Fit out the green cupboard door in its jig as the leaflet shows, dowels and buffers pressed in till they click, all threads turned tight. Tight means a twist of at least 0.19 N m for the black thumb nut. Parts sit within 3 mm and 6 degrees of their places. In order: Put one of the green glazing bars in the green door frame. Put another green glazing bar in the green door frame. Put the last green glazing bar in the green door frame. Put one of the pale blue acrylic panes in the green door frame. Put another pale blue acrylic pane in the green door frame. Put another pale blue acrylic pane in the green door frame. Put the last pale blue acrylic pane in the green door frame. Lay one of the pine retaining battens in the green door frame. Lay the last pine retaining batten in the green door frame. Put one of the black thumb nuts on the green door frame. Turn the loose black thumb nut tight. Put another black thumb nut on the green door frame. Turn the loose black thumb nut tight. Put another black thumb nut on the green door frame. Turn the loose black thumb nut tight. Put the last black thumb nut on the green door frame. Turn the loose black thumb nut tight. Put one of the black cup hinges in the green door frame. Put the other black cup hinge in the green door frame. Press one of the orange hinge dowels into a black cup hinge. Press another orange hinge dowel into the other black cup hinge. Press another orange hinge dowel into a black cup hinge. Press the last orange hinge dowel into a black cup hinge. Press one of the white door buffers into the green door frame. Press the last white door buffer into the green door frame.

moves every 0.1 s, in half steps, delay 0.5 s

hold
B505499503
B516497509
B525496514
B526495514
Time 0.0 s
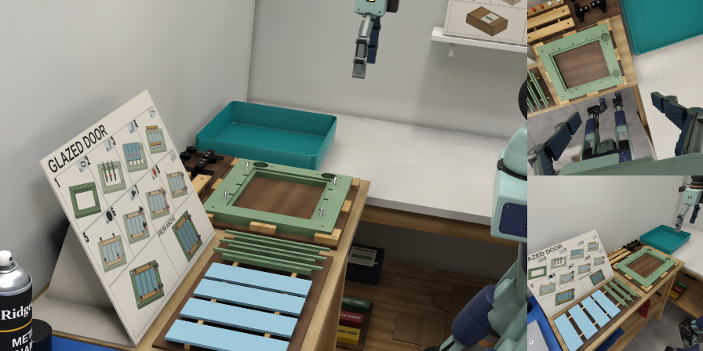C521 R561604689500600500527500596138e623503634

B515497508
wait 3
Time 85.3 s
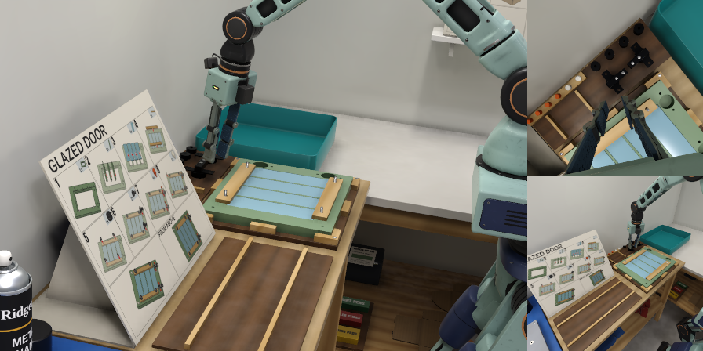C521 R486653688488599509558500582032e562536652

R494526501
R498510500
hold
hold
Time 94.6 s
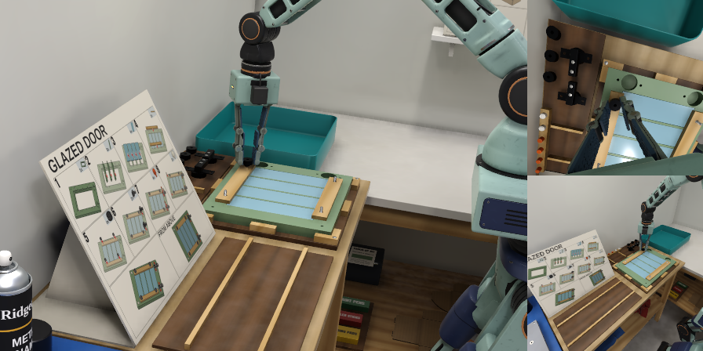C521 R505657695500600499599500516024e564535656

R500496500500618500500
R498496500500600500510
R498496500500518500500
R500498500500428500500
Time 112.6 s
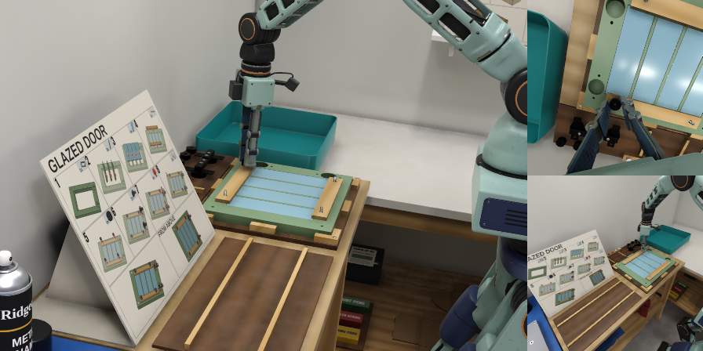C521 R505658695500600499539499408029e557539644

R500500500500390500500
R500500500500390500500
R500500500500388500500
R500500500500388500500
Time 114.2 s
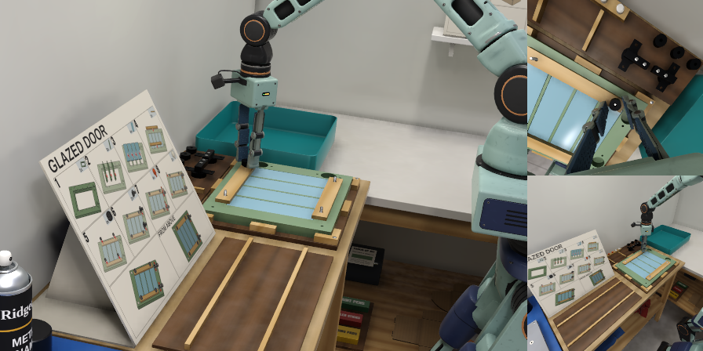C521 R505658695500600500438500579034e572536671

R500500498500388498500
R500500500500396498500
R500502500498436500500
R500500500
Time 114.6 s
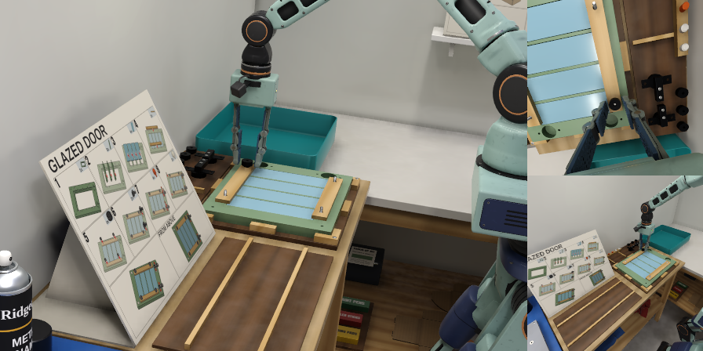C521 R505658695500600500400500506034e576538678

R500500500500498500500
hold
R500500500500508500484
R500500500500546500500
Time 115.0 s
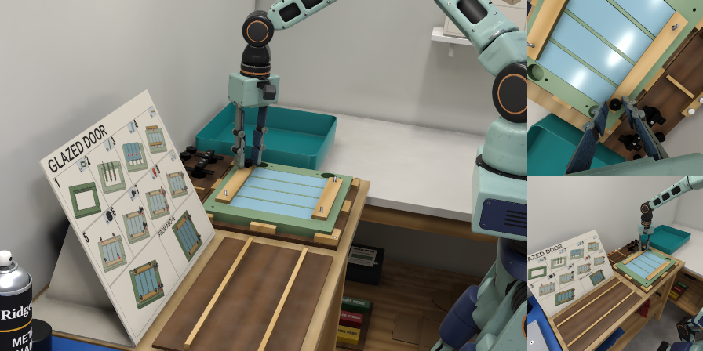C521 R505658695501600500425500434034e579542684

R500500500500584500500
R500498500500604500500
R500498500500606500500
R500500500500606500500
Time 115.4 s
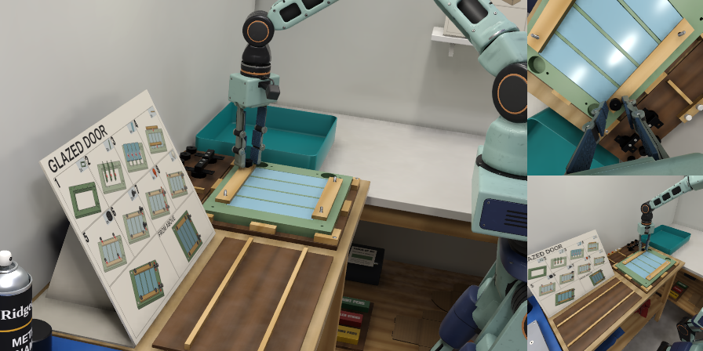C521 R505658695500600500427500432034e580542685

R500500500500604500500
R500500500502606500500
R500500500502606500493
R500500500500604500504
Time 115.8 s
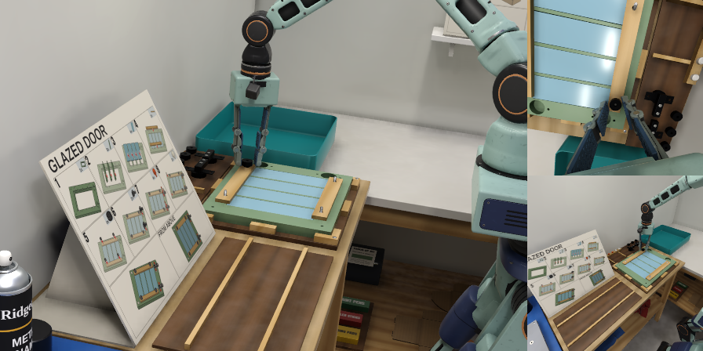C521 R505658695500600499401500489026e578540681

R500500500500604500500
R500500500500606500500
R500498500500606500500
R500498500500606500500
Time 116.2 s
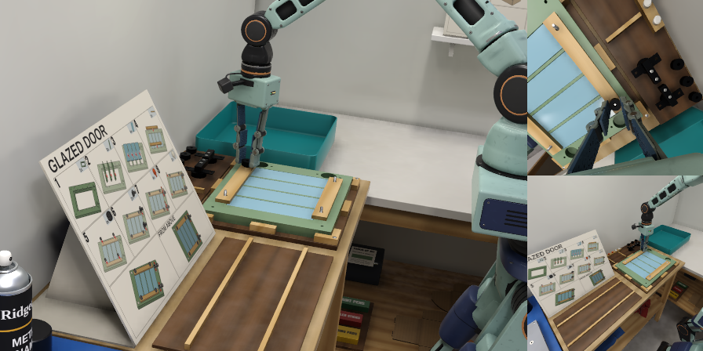C521 R505658695500600500424500564024e574537674

R500498500500606500500e487500478
R500498500500606500500
R500498502500600500500
R500498502500578500500
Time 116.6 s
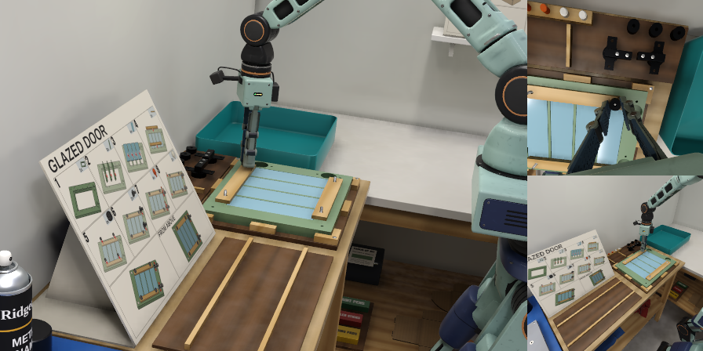C521 R505658695500600500494500600024e571535667

R500498500500554500500
R500498500500542500500
R500498500500538500500
R500498502500538500500
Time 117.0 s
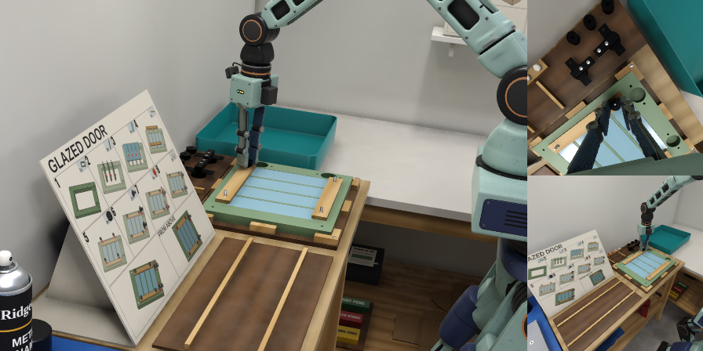C521 R505658695500600500567500574024e567535661

R500498500500540500500
R500498500500540500500
R500498500500538500500
R500498500500538500500
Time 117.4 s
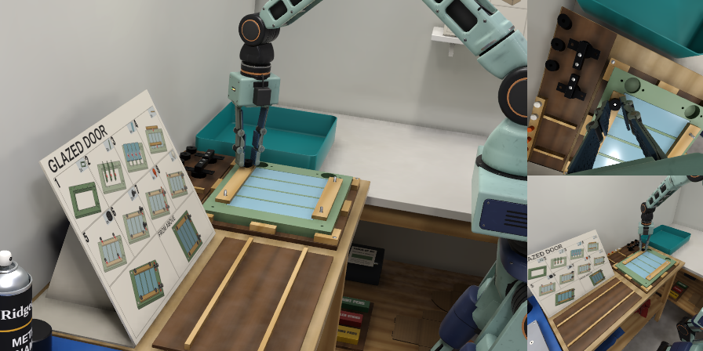C521 R505658695500600500592500540024e565535658

R500498500500540500500
R500498500500540500500
R500498500500540502500
R500498500500540502500
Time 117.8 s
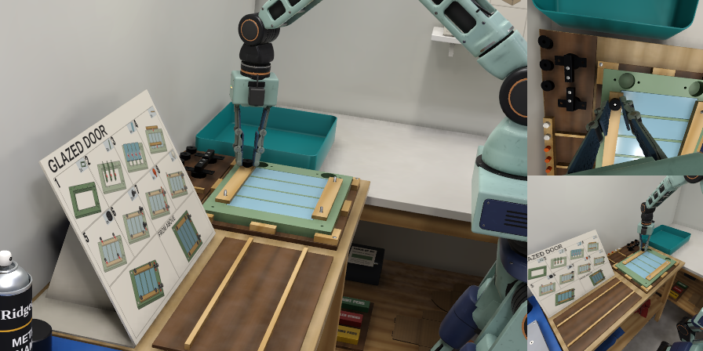C521 R505658695501600500599500511024e564536655

R500498500500538500500
R500498500500538500500
R500498500500540500500
R500498500500540500500
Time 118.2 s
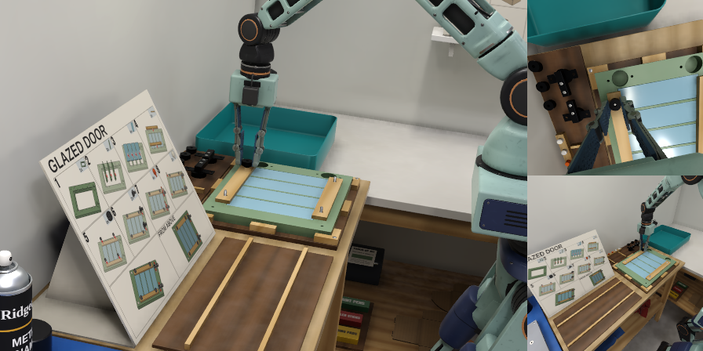C521 R505658695501600499598499480024e562536653

R500498500500540500500
R500498500500538500500
R500498500500538500500
R500498500500540500500
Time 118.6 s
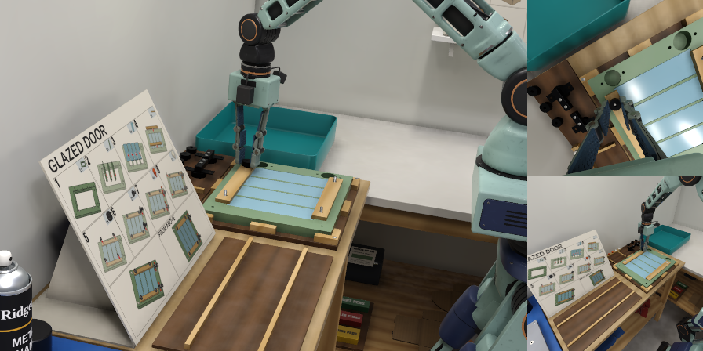C521 R505658695500600499588499452024e561537650

R498498500500540500500
R498498500500540500500
R498498500500540500500
R500498500500540500500
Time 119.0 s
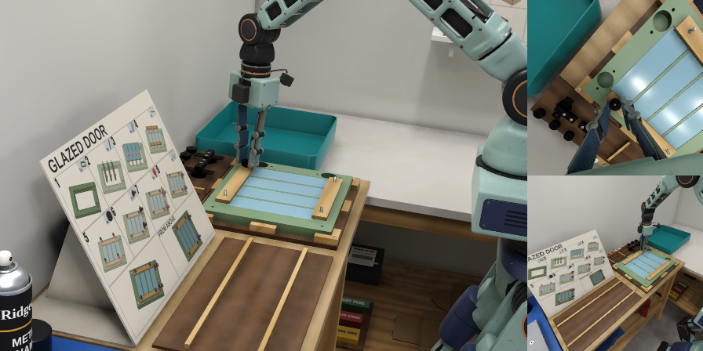C521 R505658695500600499569499428024e560537648

R500498502502538500500
R500498502502528500500
R500498500500518500500
R500498500500514500504
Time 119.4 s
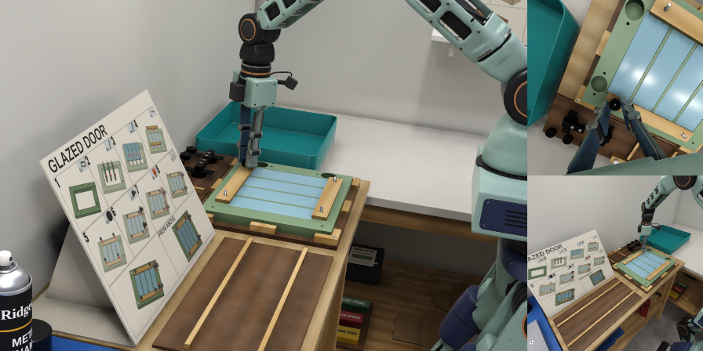C521 R505658695500600499544499410024e558538646

R500498500500514500500
R500498500500514500500
R500498502500514500500
R500498502500514500500
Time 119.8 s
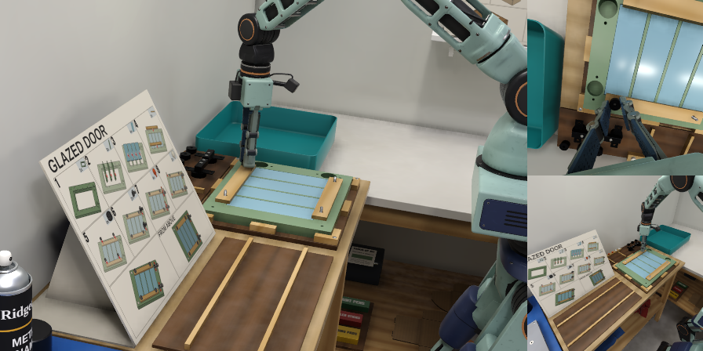C521 R505658695501600500521500402023e557539643

R500498500500514500500
R500498500500514500500
R500500500500498500500
hold
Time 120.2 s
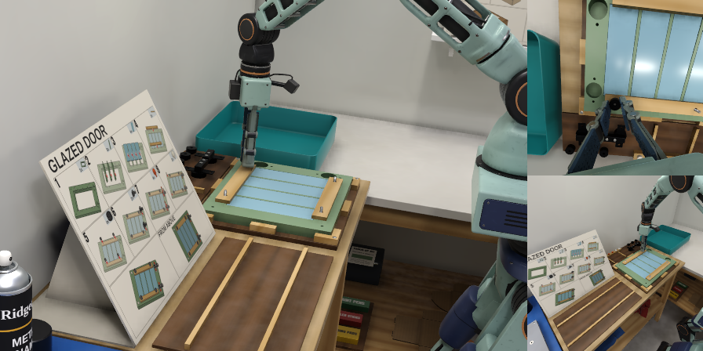C521 R505658695501600499512499401022e556540642

hold
hold
hold
R500500500500518500500
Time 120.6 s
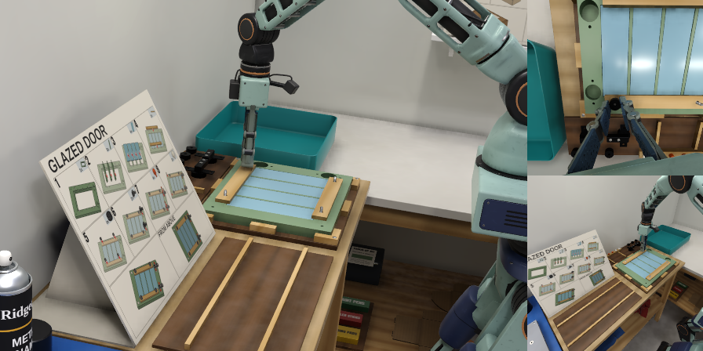C521 R505658695501600499504499400022e556540642

R500500500500534500500
R500500500500528500500
R500500500500512500511
hold
hold
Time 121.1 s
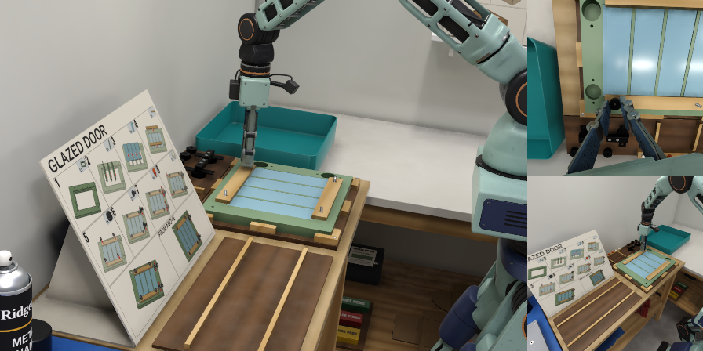C521 R505658695501600499505499400022e556540642

hold
hold
hold
R498484500500494500500
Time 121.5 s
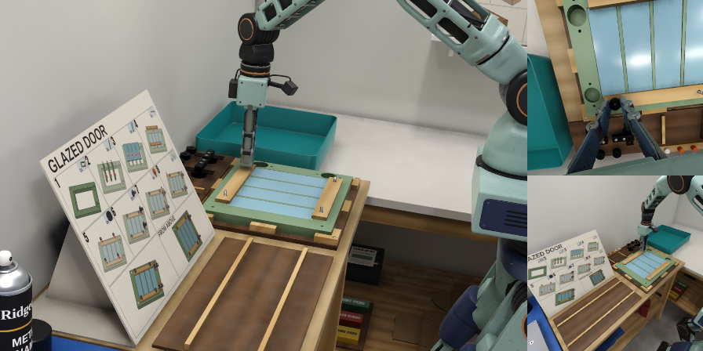C521 R505658695500600499490499401026e555541641

R492470503500484498500
R481476507501456496500
R471492510503428493500
R466500513503414493500
R463500512501412494500
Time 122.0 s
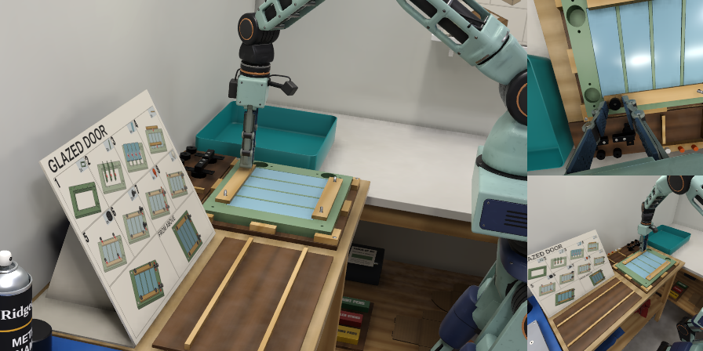C521 R505658695501600499490499401034e555541641

R464498514503412495500
R464500514505412495500
R462500514506410497500
R462500514506410497500
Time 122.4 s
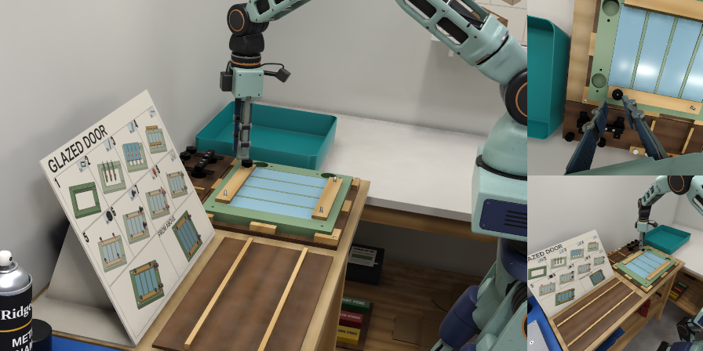C521 R500654696504600501530500405034e555541643

R462500516506410499500
R462500514506410501500
R464500514506410501500
R463498512506412501500
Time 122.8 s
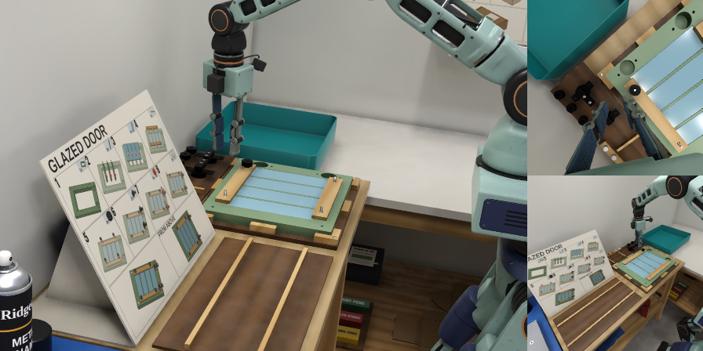C521 R492653699505600507583499445034e553546647

R462498514507412503500
R462500514505412505500
R463502512505410505500
R465504511505412505500
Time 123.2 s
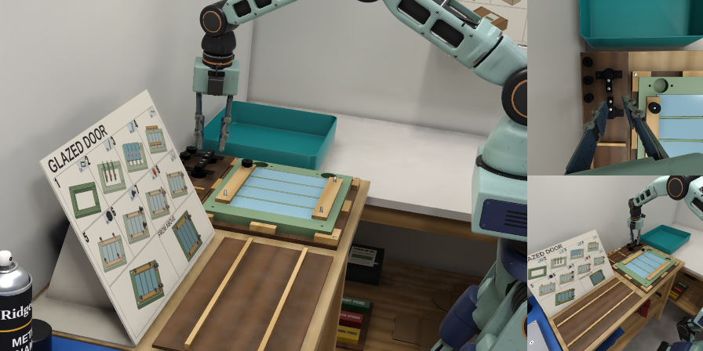C521 R484654703499599513599500511034e553548651

R471510508503422506500
R479518507503438504500
R487530506502464502500
R490536503
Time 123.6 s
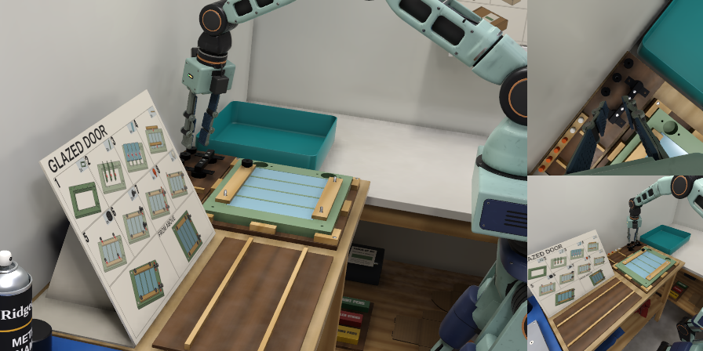C521 R475653706487598512571500571034e555549658

R494526501
R498510500
hold
hold
